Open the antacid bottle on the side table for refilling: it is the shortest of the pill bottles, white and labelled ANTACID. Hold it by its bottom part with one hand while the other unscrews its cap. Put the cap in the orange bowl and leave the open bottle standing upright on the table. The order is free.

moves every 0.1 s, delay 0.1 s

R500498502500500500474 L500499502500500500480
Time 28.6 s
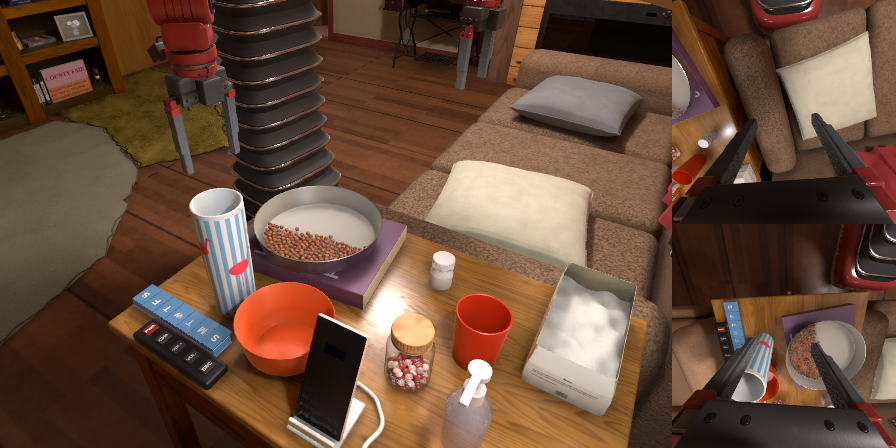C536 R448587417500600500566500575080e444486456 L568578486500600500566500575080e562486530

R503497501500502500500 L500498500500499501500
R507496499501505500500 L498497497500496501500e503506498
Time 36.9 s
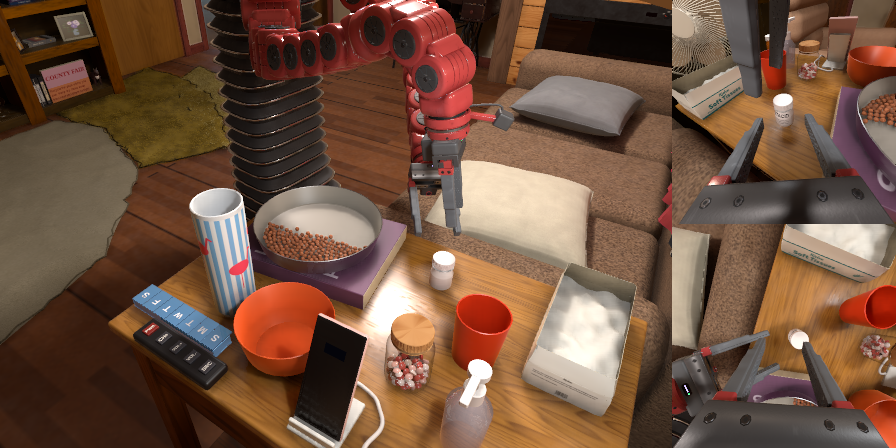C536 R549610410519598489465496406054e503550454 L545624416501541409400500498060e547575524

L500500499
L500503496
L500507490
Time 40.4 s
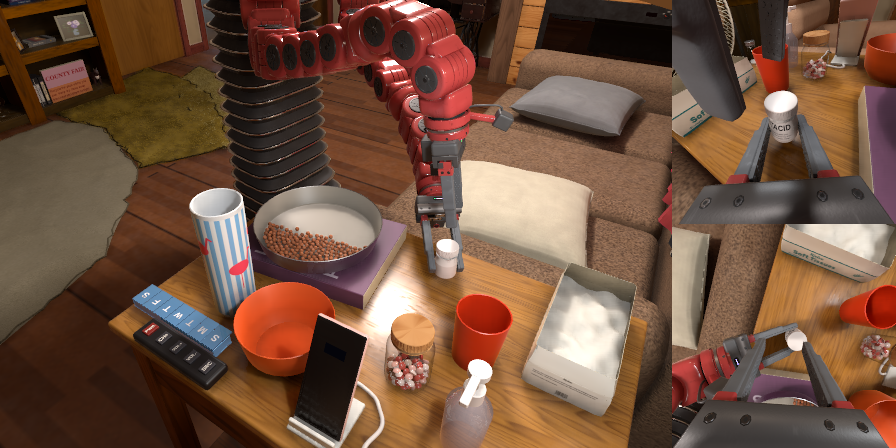C536 R549610410519598489465496406054e504550454 L548631402501538408400507502037e531586510

L513490512494504490500e504521515
L505494507496503494500e503514508
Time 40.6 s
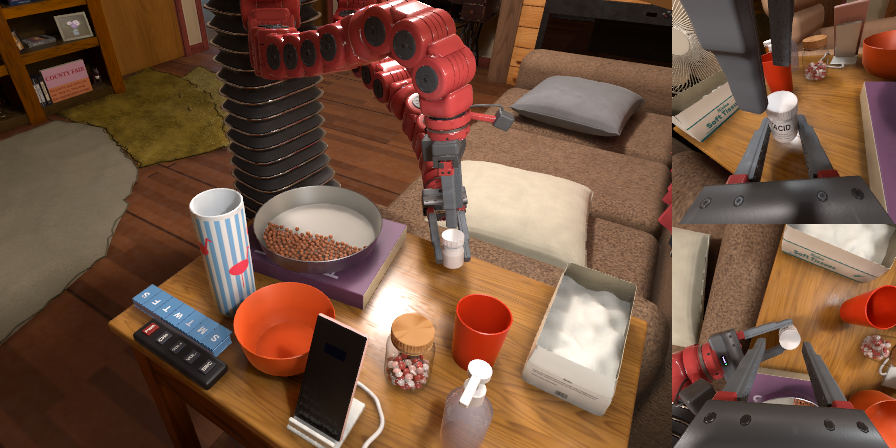C536 R549610410519598489465496406054e503550454 L551629405501535406401514504037e531588512

L502498504
hold
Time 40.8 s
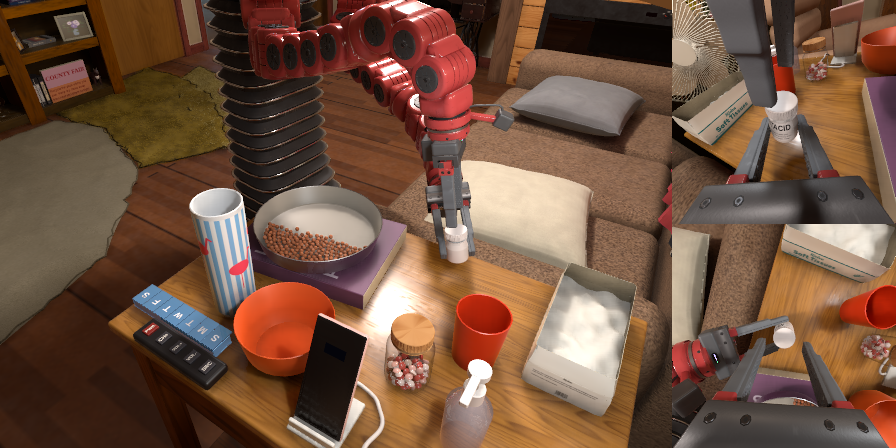C536 R549610410519598489465496406054e503550454 L552628406500533406402518506037e532591514

hold
hold
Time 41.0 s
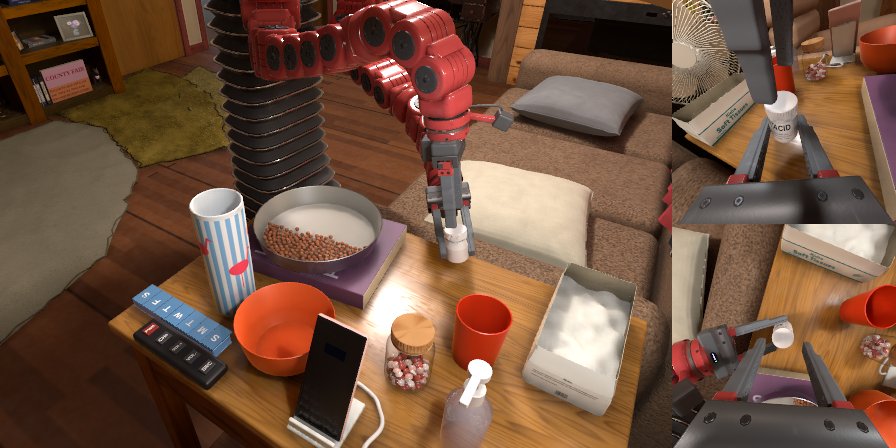C536 R549610410519598489465496406054e503550454 L552628406500532405402519506037e532591515

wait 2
L501498501
hold
L501498501
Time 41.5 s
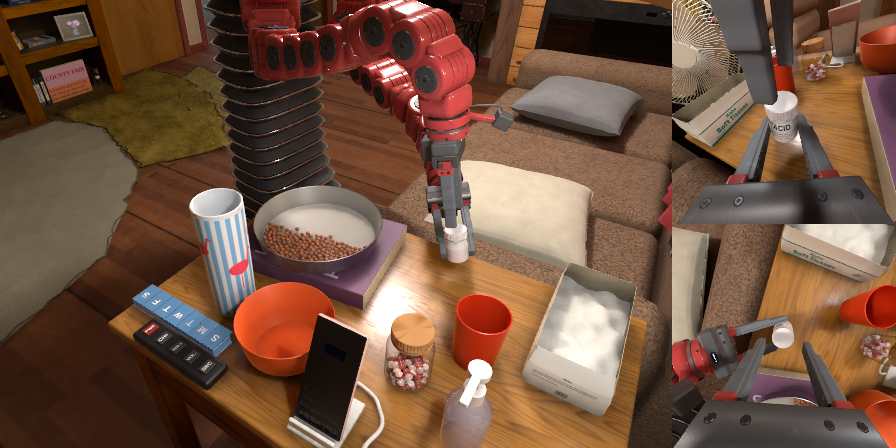C536 R549610410519598489465496406054e503550454 L553628406500532405402519506037e532591514

hold
hold
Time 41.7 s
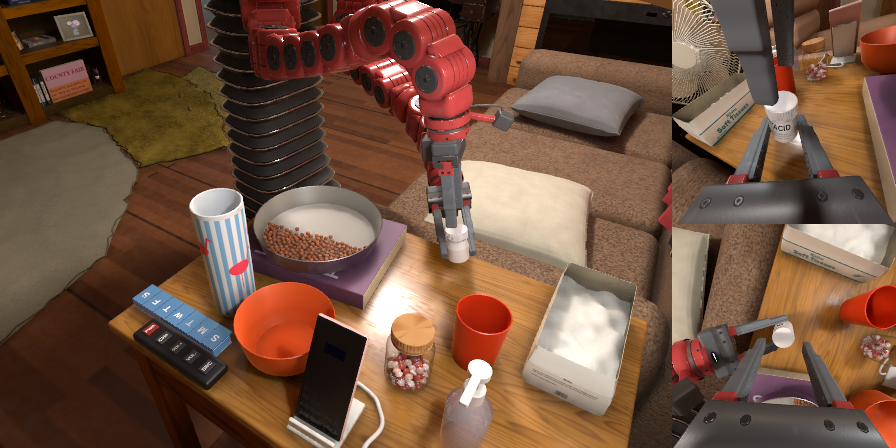C536 R549610410519598489465496406054e503550454 L553628406500532405402519506037e532591514

hold
R500502501
R501506501
R503513500500500501500
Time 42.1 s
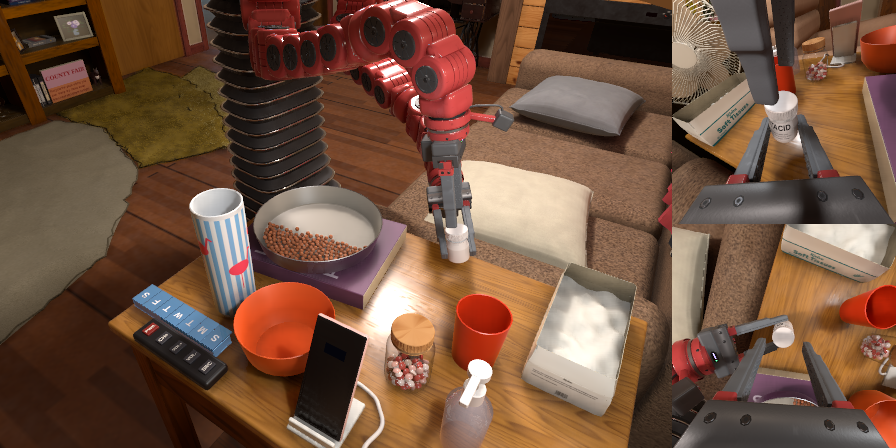C536 R549610410519598489465496406054e504551454 L553628406500532405402519506037e532591514

R505517500
R504518500
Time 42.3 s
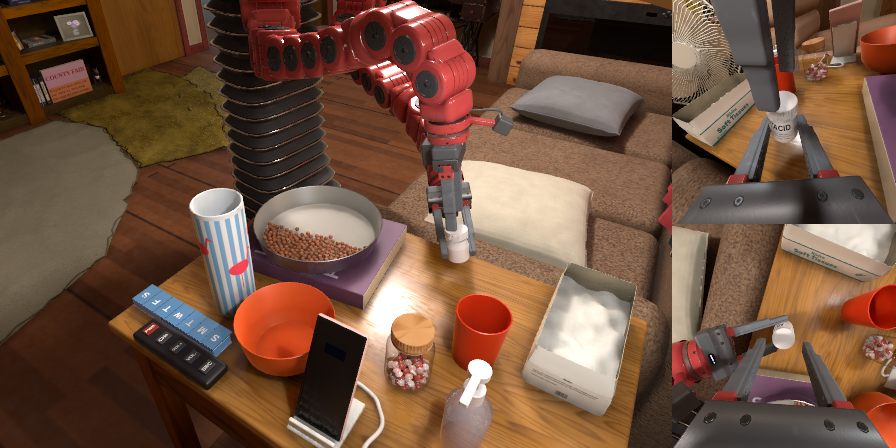C536 R550613410518598489465496406054e505551454 L553628406500532405402519506037e532591514

R503516501
R501510500
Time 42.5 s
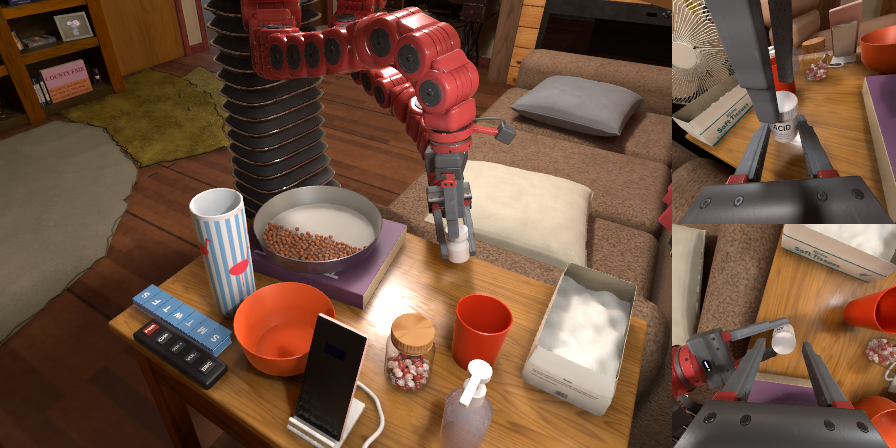C536 R551617410518598490465496406054e505553454 L553628406500532405402519506037e532591514

hold
hold
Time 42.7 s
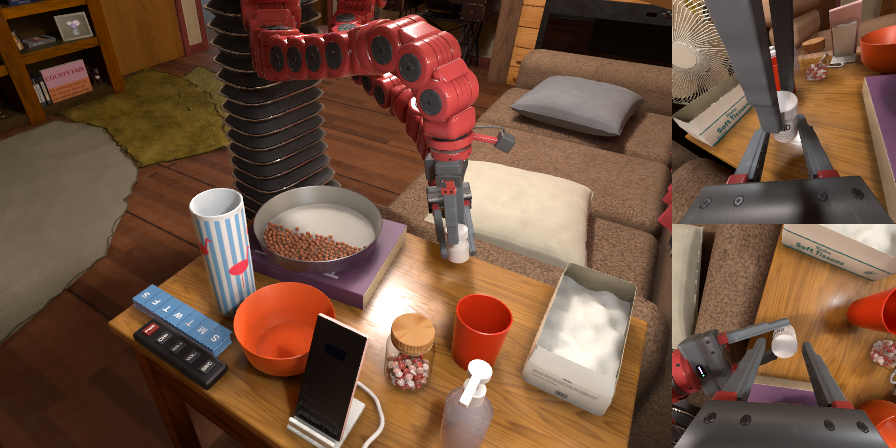C536 R551619410518598490465496406054e506553454 L553628406500532405402519506037e532591514

R500498501499500500472
hold
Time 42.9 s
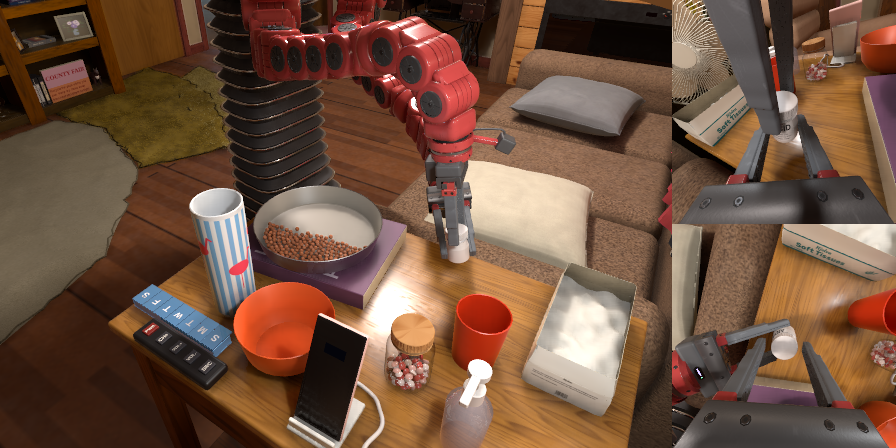C536 R551619410518598489465496406054e506553454 L553628406500532405402519506037e532591514

hold
hold
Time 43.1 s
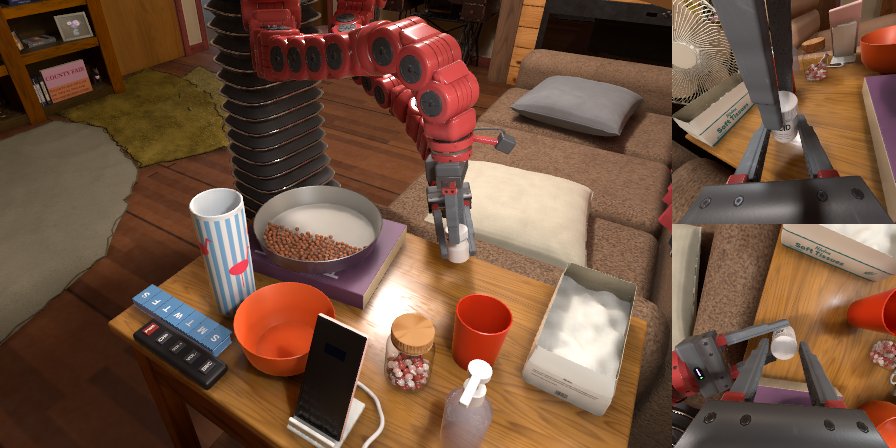C536 R551619409518598489465496406037e506553454 L553628406500532405402519506037e532591514

hold
hold
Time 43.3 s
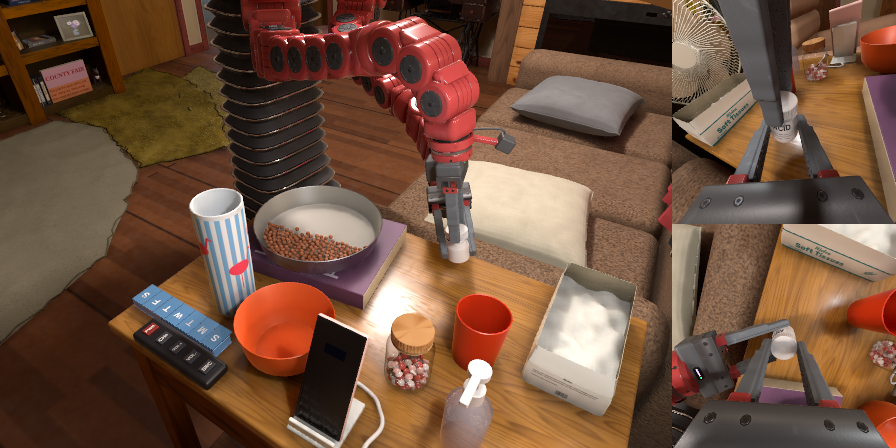C536 R551619409518598489465496406037e506554454 L553628406500532405402519506037e532591514

R499499502499496500500
R499499502499490501500
R499499502497480502500
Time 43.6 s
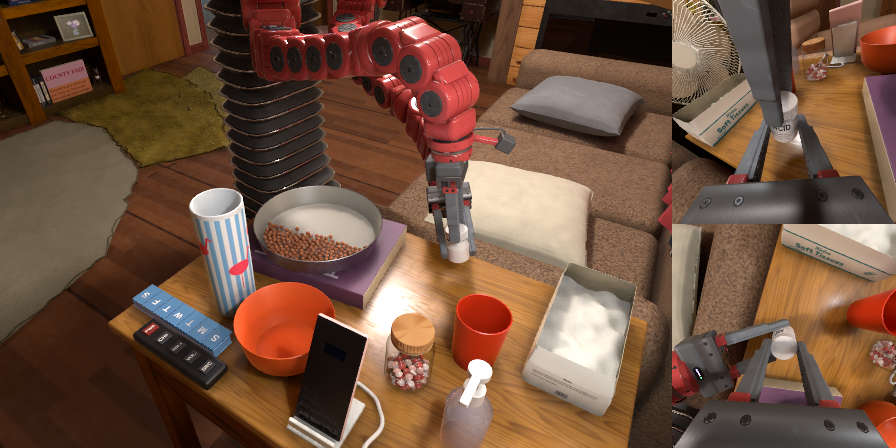C536 R551619409518598489466496406037e506554454 L553628406500532405402519506037e532591514

R500498502495471503500
R499498501492459505500 L500498501
